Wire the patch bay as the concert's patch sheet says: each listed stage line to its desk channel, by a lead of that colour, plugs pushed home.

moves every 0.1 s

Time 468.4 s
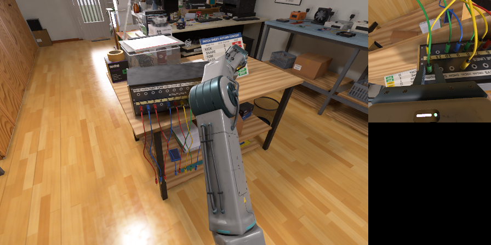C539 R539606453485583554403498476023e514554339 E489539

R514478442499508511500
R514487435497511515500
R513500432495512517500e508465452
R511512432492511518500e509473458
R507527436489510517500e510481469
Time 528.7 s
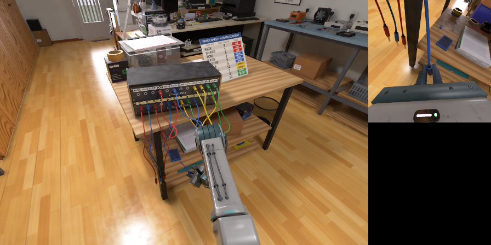C539 R507730411448562559549465580013e519609364 E489539

R527472442507468477500
R520471439507466478500
R516467441507466479500
R512458449508466480500e473458484
R509448458510466481500e471451478
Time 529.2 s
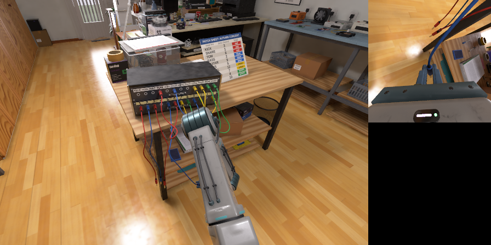C539 R516711382447577537480447582013e509589358 E489539

R506440470511469483500e474443471
R503435481510472484500e478438463
R501432490510475486500e483436456
R499430495510476487500e488437450
R499430497510477488500e494440445
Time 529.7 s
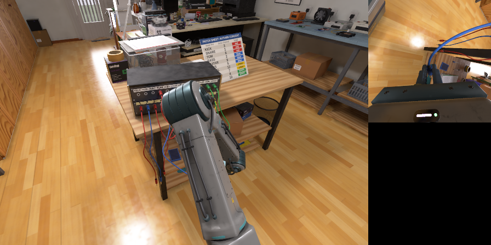C539 R517676374454584529433446550013e498558338 E489539

R499430497509477489500e500444440
R499430498509477489500e506450437
R499429499509477489500e511455435
R497430503509477489500e516462438
R496431510510479490500e520471444
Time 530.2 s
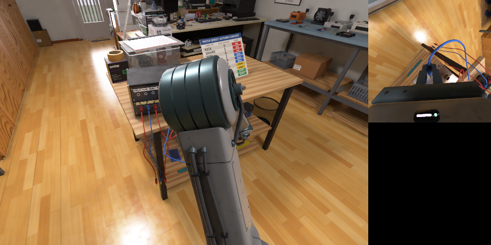C539 R516639374460588525410456509013e502532306 E489539

R493434521511483492500e518480457
R490438531511487493500
R486444542512491494500
R483451550514494494500
R482461557514496493500e480509514
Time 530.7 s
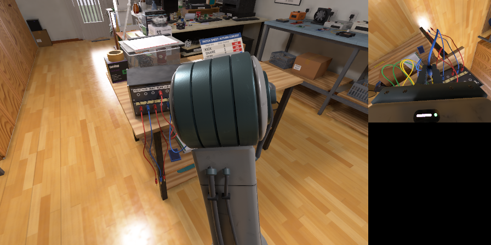C539 R510610394466586537406470484013e506527293 E489539

R481471563513498492500e470517526
R481485567511498490500e466524537
R482498567509498488500e467531544
R483511563506497487500e470536547
R485517556503497488500e476538545
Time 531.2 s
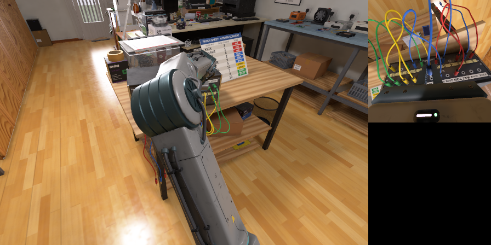C539 R501607428482586548403493476013e490540313 E489539

R490516541502498491500
R494512526501499495500
R498505512501500498500
hold
hold
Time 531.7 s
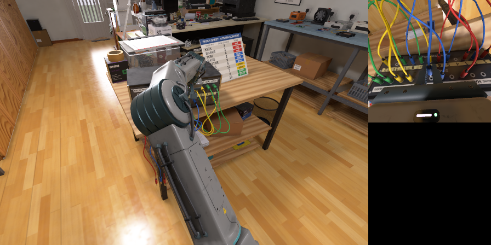C539 R499611437487586548403500474013e486550323 E489539

hold
R500501500
hold
hold
R501500500
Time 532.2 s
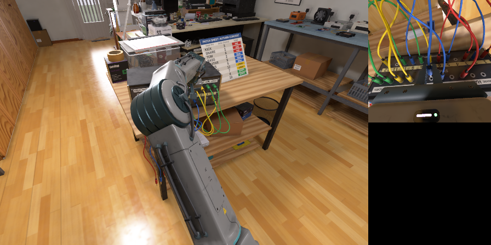C539 R499611437487586548403500474013e486550323 E489539

hold
hold
hold
hold
hold
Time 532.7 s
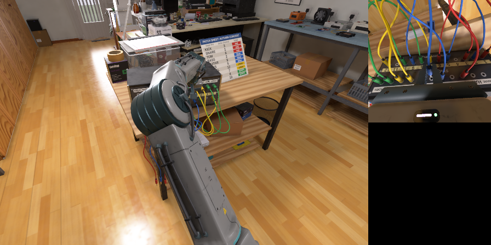C539 R499611437487587548403500474013e486550323 E489539

hold
hold
hold
hold
hold
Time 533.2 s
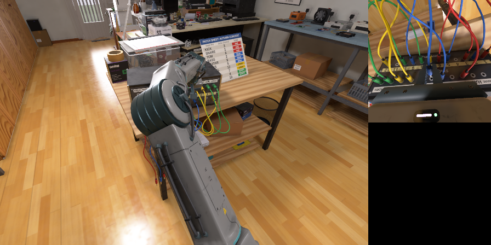C539 R499611437487587548403500474013e486550323 E489539

hold
hold
hold
R499501502501500500500
R498501504
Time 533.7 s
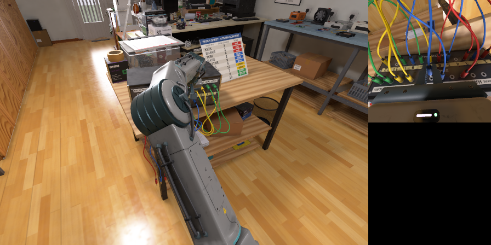C539 R498611438487586549403500474013e486550323 E489539

R498502505502500500500
R498501505
R498501505502500501500
R498501506502500501500
R498500506
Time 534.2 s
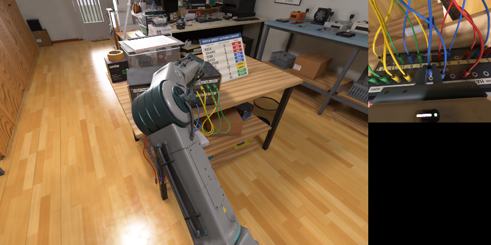C539 R498612441486584552403500474013e486551325 E489539

R498499506
R498500505
R498500505
R498500506
R498499506
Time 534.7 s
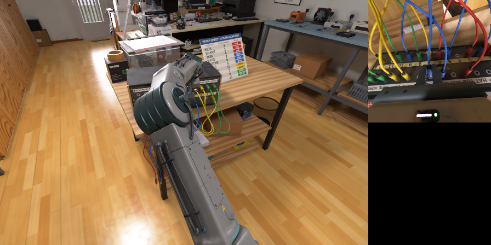C539 R497612443487585551403500475013e486553327 E489539

R498499506
R498499506
R498499507
R498499507
R498499507
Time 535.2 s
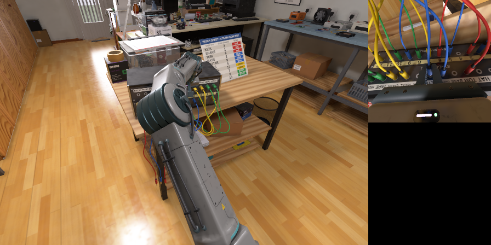C539 R496612446486585551403500474013e486555330 E489539

R497499508
R497499509
R497499510502500500500
R497499509
R497499508
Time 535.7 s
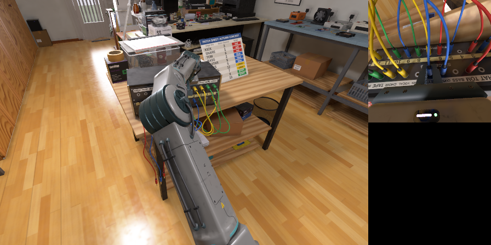C539 R495612449487585551403500474013e487557332 E489539

hold
hold
hold
hold
hold
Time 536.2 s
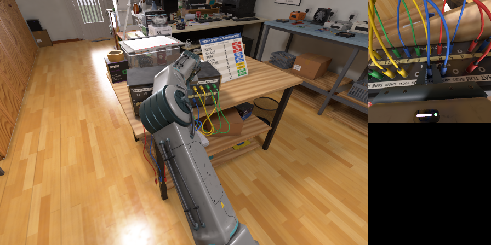C539 R495612449487585551403500474013e487558333 E489539

hold
hold
hold
hold
hold
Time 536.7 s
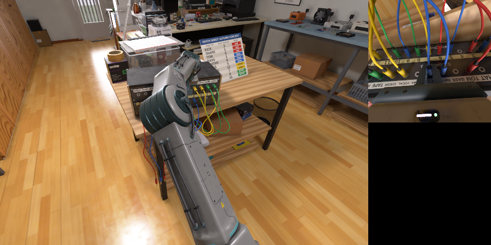C539 R495612449487585551403500474013e487558333 E489539

hold
hold
hold
hold
hold
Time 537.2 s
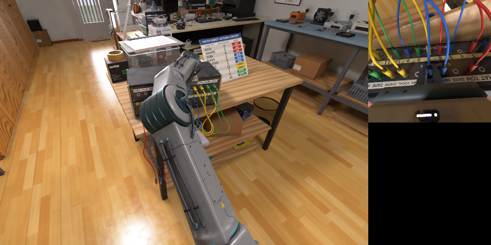C539 R495612449487585551403500474013e487558333 E489539

hold
hold
hold
hold
hold
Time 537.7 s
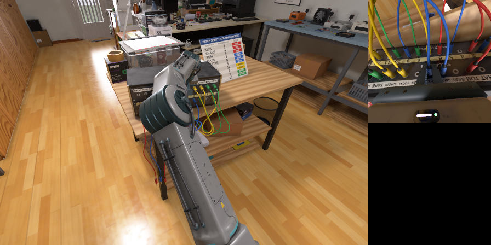C539 R495612449487585551403500474013e487558333 E489539

hold
hold
hold
hold
hold
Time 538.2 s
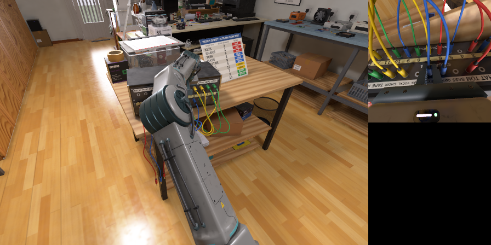C539 R495612449487585551403500474013e487558333 E489539

hold
hold
hold
hold
hold
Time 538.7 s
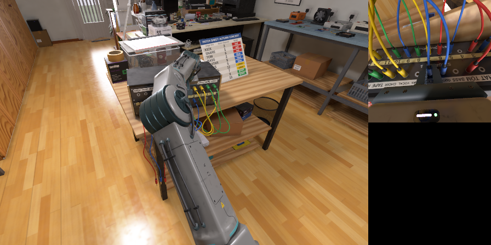C539 R495612449487585551403500474013e487558333 E489539

hold
hold
hold
hold
hold
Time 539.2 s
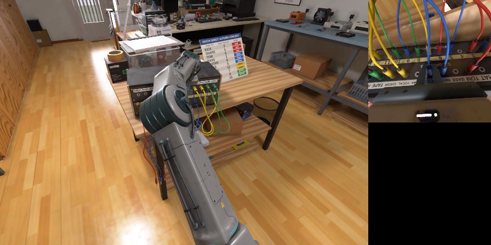C539 R495612449487585551403500474013e487558333 E489539

hold
hold
hold
hold
hold
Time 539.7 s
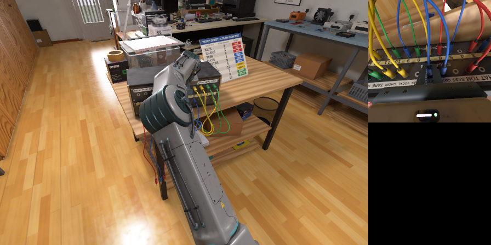C539 R495612449487585551403500474013e487558333 E489539

hold
hold
hold
hold
hold
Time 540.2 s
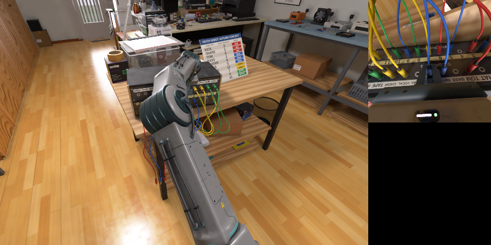C539 R495612449487585551403500474013e487558333 E489539

hold
R499500502502500500510
R500500501
R500500500
R501499498500500501500
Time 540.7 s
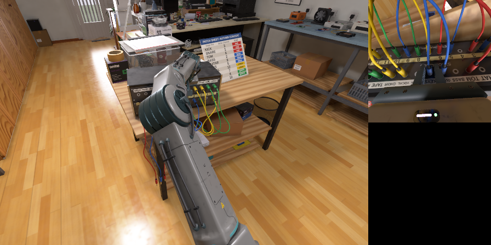C539 R495612449487584552403501474023e487557332 E489539

R502494493e498496495
R504487486500500501500
R507478470500501503500
R511474455500502506503
R513477442499503510500e514457449
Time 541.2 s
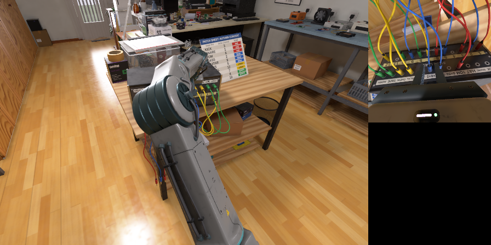C539 R498604437483584552403496476025e488547321 E489539

R513486435497503515500e523457446
R512499431494503518500e532461448
R510510431492502519500e538467454
R505525435490500518500e536477466
R501537439488498517500e528487482
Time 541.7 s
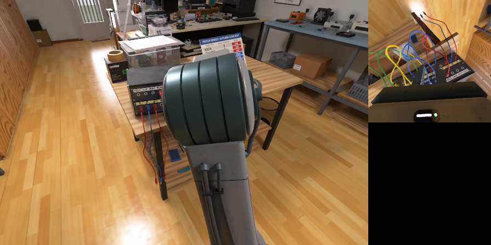C539 R503605403460579546408465482026e504528296 E489539

R498548446486498516500e514497499
R496555454484500515500e499505516
R494561465483505514500e486514532
R493565474482510514500e479522544
R491568484482514514500e477531553
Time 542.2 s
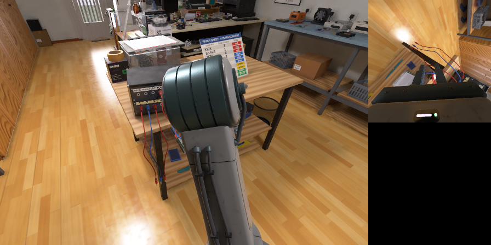C539 R500638380439575527424436505026e503532306 E489539

R490569493482517513500e478539558
R490569498482519513500e482545559
R490569499481520513500e487550557
R490569498481519512500e492555553
R489569499480519512500e497558549
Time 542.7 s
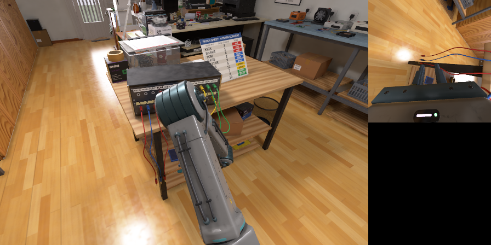C539 R495671378432569525446430547026e495556336 E489539

R489569500480519513500e502561545
R489568502479520513500e506563540
R487567507479522513500e509562534
R485565514478525513500e512560528
R484562523478528514500e514557522
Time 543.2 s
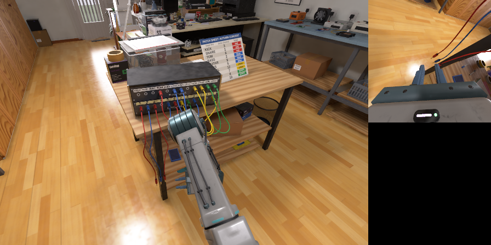C539 R487710382426561530494451587026e498589356 E489539

R482556531479530514500e516553517
R481550538480532514500e514547512
R480544542482533514500
R481539542484532514500
R484534539486529514500
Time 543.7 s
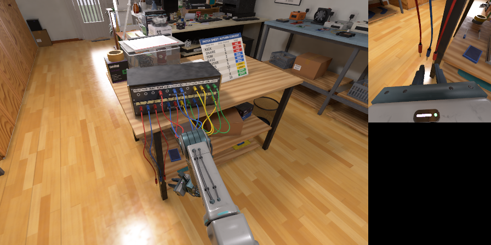C539 R478735402433554551554488583026e506614362 E489539

R488525530490522511500
R492515520494514507500
R496506510497506503500
hold
R500499501
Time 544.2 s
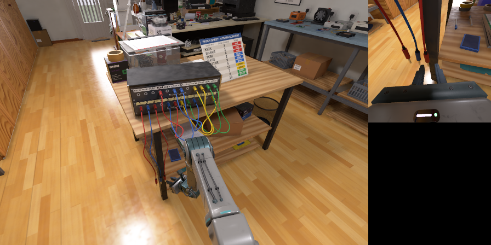C539 R475741409438553558568500573026e509623362 E489539

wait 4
R500499500
hold
hold
hold
R495498502500501500505
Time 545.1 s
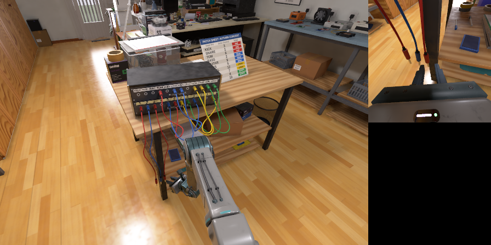C539 R475741409438553558568500573026e509622362 E489539

R491497504
R488497507
R488499510
R489500510
R491500508
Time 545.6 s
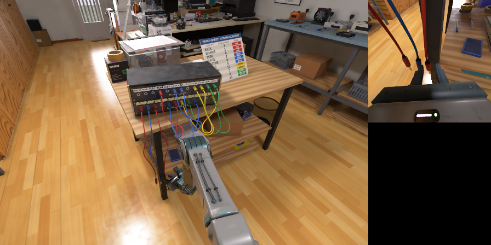C539 R470740413439553558569500573031e506622362 E489539

R494500505
R496500503500500500469
hold
hold
hold
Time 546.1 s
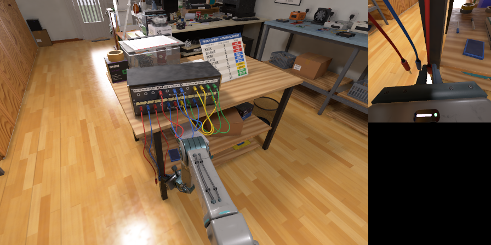C539 R468740415439553558569500573013e505623362 E489539

R502499500
R508496499502499498500e499495500
R518491498504497495500e498488500
R533483493506494490500
R545475486508490486500
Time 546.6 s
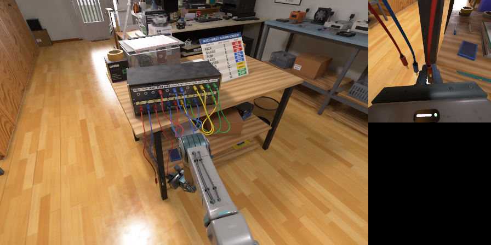C539 R475736413440555558565491575013e506617362 E489539

R548469474510485481500
R545467462509480478500
R535466451508475477500
R526465444506472477500e477457485
R518460444506471477500e470452478
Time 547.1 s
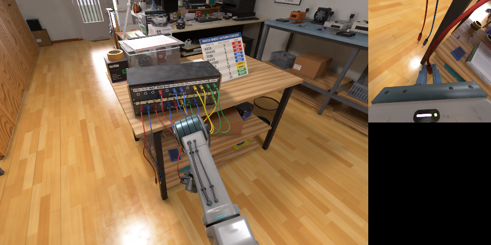C539 R496719392444569546523460589013e500594358 E489539

R513451451507471478500e471447472
R509443464508472481500e476439465
R506436477509474483500e484435459
R504432488509477485500e492433452
R502429495509479487500e500434446
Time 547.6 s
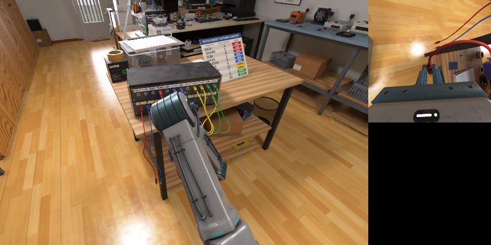C539 R501688376452581532467449579013e490563339 E489539

R501429497508479488500e507437442
R501429498508479488500e514442438
R501429498508479488500e520448436
R501429499508479488500e525455436
R499428501508479489500e530463439
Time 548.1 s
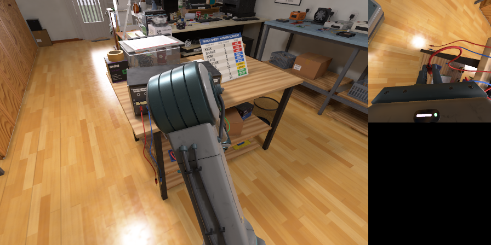C539 R501651374458587527430450552013e498534306 E489539

R496428505509481491500e534471444
R492429509510484492500e536478451
R488430514511486493500
R483432518512489495500
R480434522513491496500
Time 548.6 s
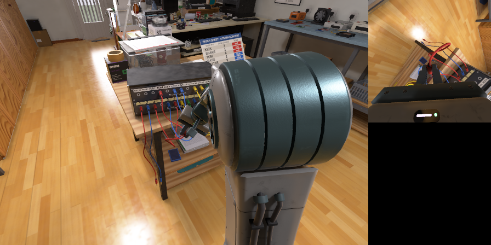C539 R496614379463587532413455521013e517523282 E489539

R475437526514493496500
R471441530515495495500
R462454534514494492500
R454470538513493489500
R446493539510492486500e432517523
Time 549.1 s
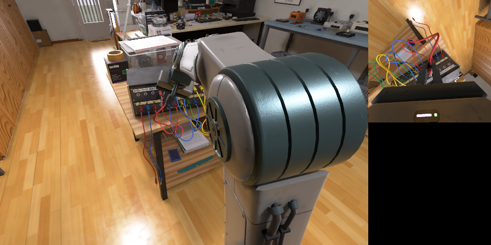C539 R479588396469582548406465499013e512523282 E489539

R445510539507492486500
R446525538505491486500
R452534538503490486500
R461540536502490487500
R470542533501491488500
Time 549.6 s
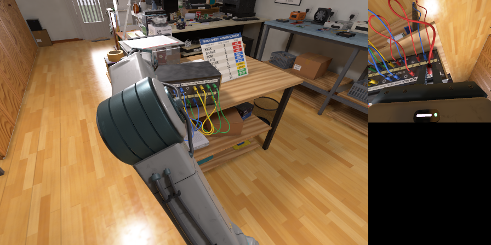C539 R455598414481584550402489483013e481539300 E489539

R482534525501494491500
R491523515501496495500
R497510506
R500503502500499500500
hold
